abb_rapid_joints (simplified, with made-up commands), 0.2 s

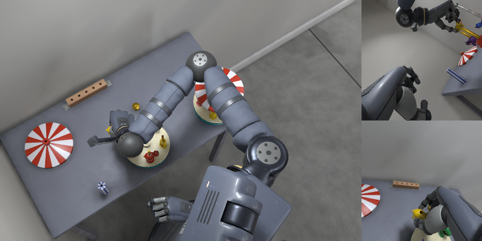R joints 86 24 -97 116 45 -105 139, 515 -69 977, 24 15 -96, 71 -71 7, 10, tips 15 28 124, 16 62 126, 7 45 62, -10 43 56, -22 42 51. L joints -21 -2 -75 112 -115 -105 57, 240 44 930, 51 61 -60, -63 -21 -75, 25, tips 16 -19 107, 17 -75 107, 6 -43 74, -10 -40 66, -21 -39 59. Torso joints 709. Base. Camera 104 154 2216, 19 -30 -94, -77 -63 4
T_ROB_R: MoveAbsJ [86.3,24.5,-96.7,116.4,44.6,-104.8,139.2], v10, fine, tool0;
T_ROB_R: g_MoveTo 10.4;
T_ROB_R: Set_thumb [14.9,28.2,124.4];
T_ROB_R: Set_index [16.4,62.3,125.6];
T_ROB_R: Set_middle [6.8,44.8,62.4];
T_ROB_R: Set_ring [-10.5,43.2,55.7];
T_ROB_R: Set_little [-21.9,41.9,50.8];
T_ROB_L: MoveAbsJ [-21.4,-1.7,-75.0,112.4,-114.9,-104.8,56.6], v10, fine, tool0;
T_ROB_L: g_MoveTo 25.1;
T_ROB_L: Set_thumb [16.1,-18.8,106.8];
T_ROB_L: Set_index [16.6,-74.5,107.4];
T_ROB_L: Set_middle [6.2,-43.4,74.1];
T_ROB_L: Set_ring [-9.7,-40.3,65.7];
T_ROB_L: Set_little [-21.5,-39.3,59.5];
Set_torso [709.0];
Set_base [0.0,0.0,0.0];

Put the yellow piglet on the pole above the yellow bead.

T_ROB_R: MoveAbsJ [88.9,30.7,-96.5,123.4,44.6,-99.5,131.9], v150, fine, tool0;
T_ROB_R: g_MoveTo 0.0;
T_ROB_R: Set_thumb [16.2,43.9,120.2];
T_ROB_R: Set_index [18.2,47.2,120.4];
T_ROB_R: Set_middle [6.8,44.9,62.5];
T_ROB_R: Set_ring [-10.2,42.7,55.8];
T_ROB_R: Set_little [-21.4,41.6,51.5];
T_ROB_L: g_MoveTo 25.0;
T_ROB_L: Set_thumb [16.1,-19.6,106.8];
T_ROB_L: Set_index [16.6,-74.4,107.3];
T_ROB_L: Set_middle [6.2,-43.6,73.6];
T_ROB_L: Set_ring [-9.7,-40.5,65.7];
T_ROB_L: Set_little [-21.3,-39.3,59.5];
Set_base [0.1,0.0,0.0];
